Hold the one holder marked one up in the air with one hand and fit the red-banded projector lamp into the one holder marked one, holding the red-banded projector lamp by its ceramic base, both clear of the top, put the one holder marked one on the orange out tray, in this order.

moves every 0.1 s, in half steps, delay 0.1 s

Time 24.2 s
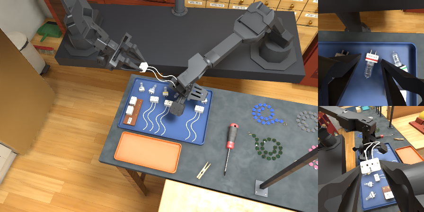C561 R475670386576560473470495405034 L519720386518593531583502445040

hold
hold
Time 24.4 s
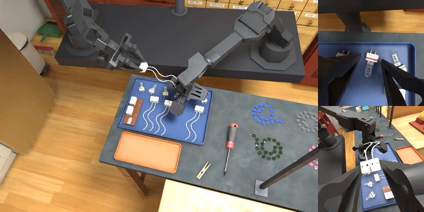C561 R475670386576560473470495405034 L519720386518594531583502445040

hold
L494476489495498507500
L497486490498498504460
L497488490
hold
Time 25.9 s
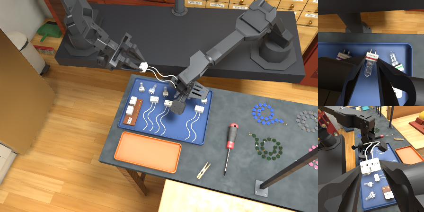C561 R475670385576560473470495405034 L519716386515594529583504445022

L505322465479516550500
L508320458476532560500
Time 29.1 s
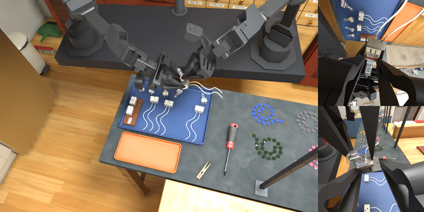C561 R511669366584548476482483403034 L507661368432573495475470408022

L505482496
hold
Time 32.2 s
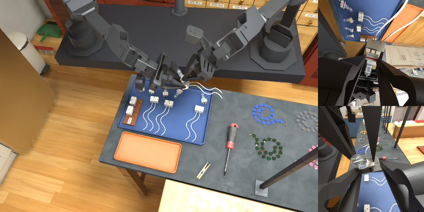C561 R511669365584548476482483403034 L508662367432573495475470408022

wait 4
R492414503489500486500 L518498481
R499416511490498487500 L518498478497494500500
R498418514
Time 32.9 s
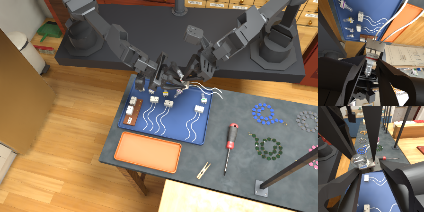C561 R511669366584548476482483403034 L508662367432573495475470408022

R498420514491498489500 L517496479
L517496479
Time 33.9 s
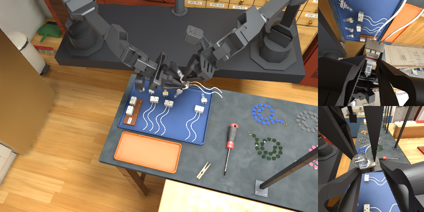C561 R511669366584548476484481403034 L508663367431573495475470408022

R497394505482500484500 L525520483499498493500
R490380500481502482500 L538532467501492489500
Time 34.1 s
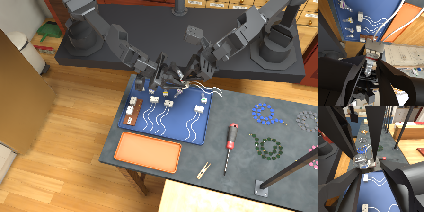C561 R511669366584548476484480403034 L508663367431573495474470408022

R487366500481502479500 L548542457504490486500
R486354501480504478500 L554550449505488483500
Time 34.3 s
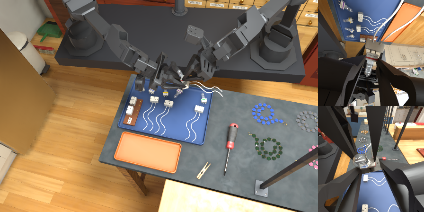C561 R511669366584548476485479403034 L508663367431573495474470408022

R484348502 L559554445
R484344502478504476500 L558556444503488482500
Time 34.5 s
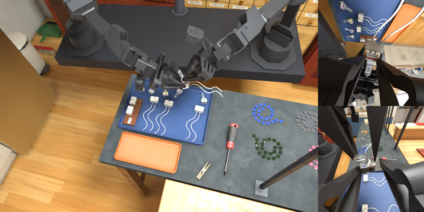C561 R511669366584548476485480403034 L508663367432573496474470408022

L556550445
hold
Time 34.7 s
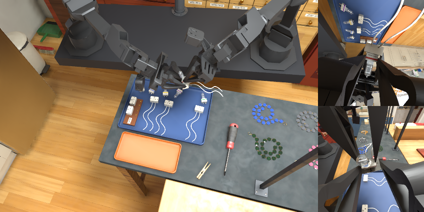C561 R511669366584548476485479403034 L509664367432574496474471408022

hold
hold
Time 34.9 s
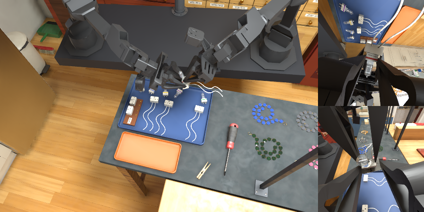C561 R511669366584548476485479403034 L509664367432574496474471408022

hold
R491398502486502486500 L527514473499494493500
R498444501493502491500 L504484499497498502500
R500462503493500495500 L497472510497500505500
R501470502495500497500 L494466515495502507500
L492466516
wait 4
R500464503495500494500 L496470511497502505500
R500456503 L501476507498500504510
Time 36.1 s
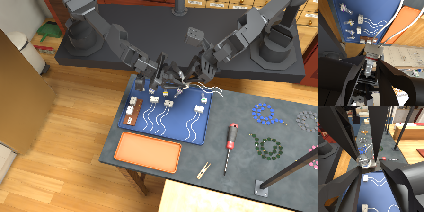C561 R511669366584548476485479403034 L509664367433574496474471408022

L502478506498500504508
L502476506
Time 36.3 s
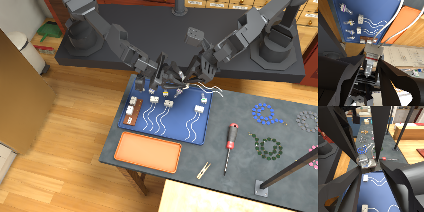C561 R511669366584548476485479403034 L509664367433574496474471408032

L507466502497500505500
L514454502495500507500
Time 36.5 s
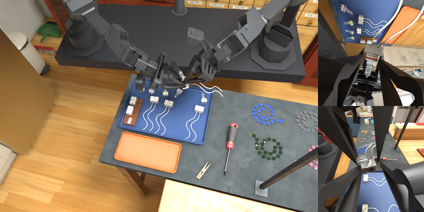C561 R511669366584548477485479403034 L509664367433574496474471408030

L528438503
R498454501492502493500 L547422504493498508500
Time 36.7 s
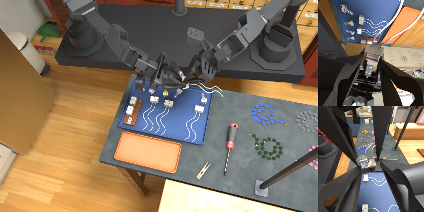C561 R511669366584548477485479403034 L509664367433574497473472408030

R491446495 L570414511495496507500
R479442486493506495500 L586422521497492505500
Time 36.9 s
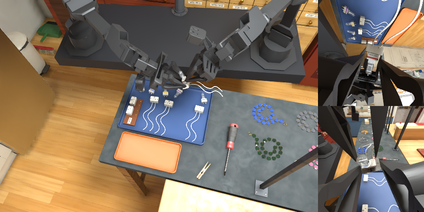C561 R511669366584548477485479403034 L511662368433574497473472408030

R458462467501512502500 L598436530500490503500
R434484443508518507500 L600448535500488503500
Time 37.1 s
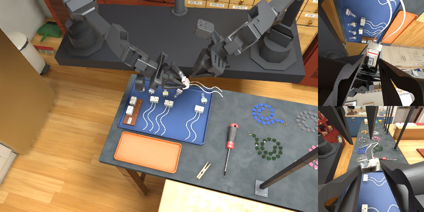C561 R510669366584549476484480403034 L519657369433574495475472407030

R410500426513524510500 L582458532498490504500
R397514416516528513500 L558466525498492504500
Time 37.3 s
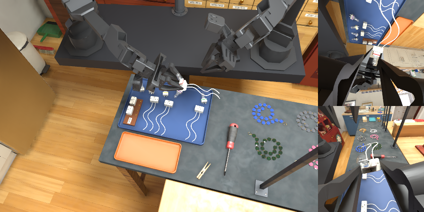C561 R506670362581553474481483403034 L526654371434575494477473407030

R393524414517530515500 L532474515
R395524417517530515500
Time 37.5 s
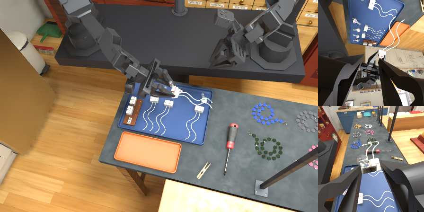C561 R498674356576558472474488404034 L530653373434575493479473406030

R398528420516528513500
R399532422514528514500
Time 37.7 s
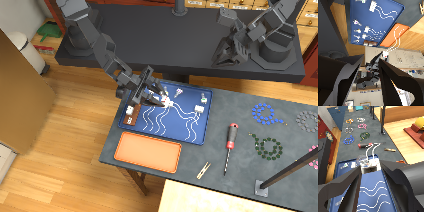C561 R491677351572562470468491406034 L531653373434575493479473406030

R399536422513530513500 L508476504
R400540423514530514500
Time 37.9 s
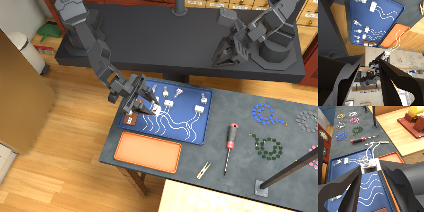C561 R484682346567567469462495408034 L531654373434575493479473406030

R406546427516530513500
R411552430516530513500
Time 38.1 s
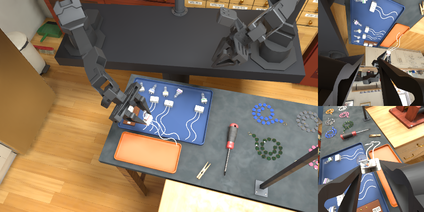C561 R474689339560573467453499412034 L531654373434575493479473406030

R423556439513528513500
R438556447512522511500
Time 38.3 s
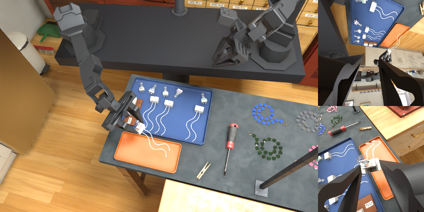C561 R469694335555577468448502415034 L531654373434575493479473406030

R459538464507516509500
R477518475
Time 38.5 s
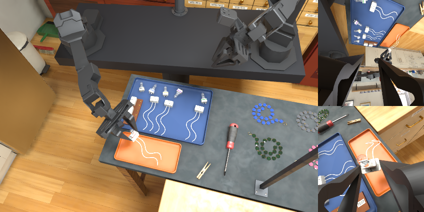C561 R462703331549581468441504419034 L531654373434575493479473406030

R490494485
R498478488496502498500
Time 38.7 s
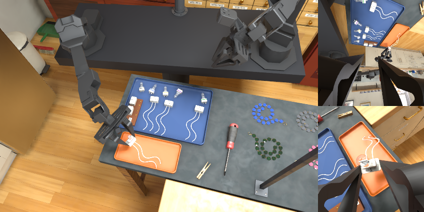C561 R460707330546583469439505421034 L531654373434575493479473406030

hold
hold
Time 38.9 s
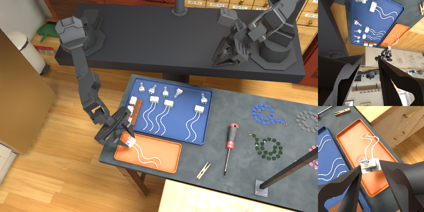C561 R460707330546584470439505421034 L531654373434575493479473406030

hold
R506480495495500497500
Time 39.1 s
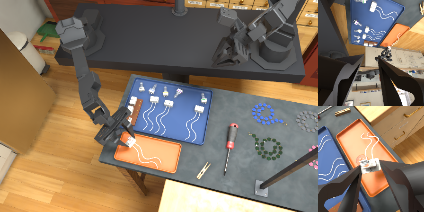C561 R460707330546584470439505421034 L531654373434575493479473406030

R514494502
R515512503
R518530506
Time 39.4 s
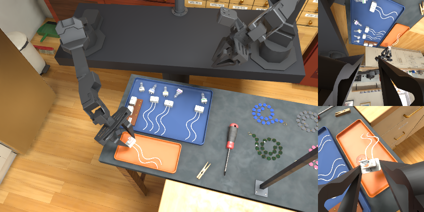C561 R460708329546583470439505421034 L531654373434575493479473406030

R518532506495498497500
R517528505
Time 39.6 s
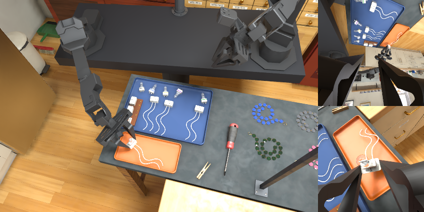C561 R461712330546584470438505421034 L531654373434575493479473406030

R514518499
R512506496
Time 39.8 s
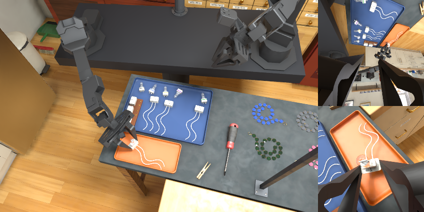C561 R461716330546583469439505421034 L531654373434575493479473406030

R511498494
R511490494
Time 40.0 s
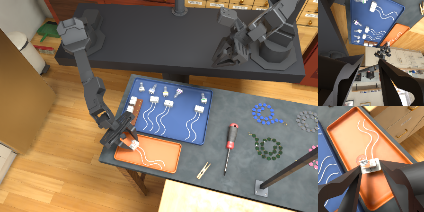C561 R462718330546583469439505421034 L531654373434575493479473406030

R511482494
hold
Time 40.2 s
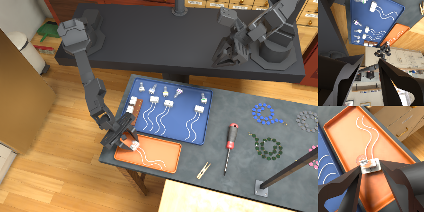C561 R462720330546584470439506421034 L531654373434575493479473406030

hold
R511474494
R511476494495498497515
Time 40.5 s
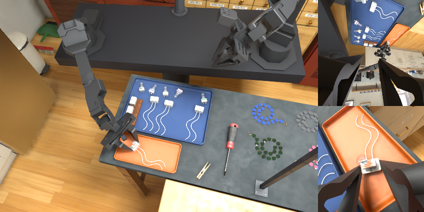C561 R462721330546584470439506421034 L531654373434575493479473406030

R511478494
hold
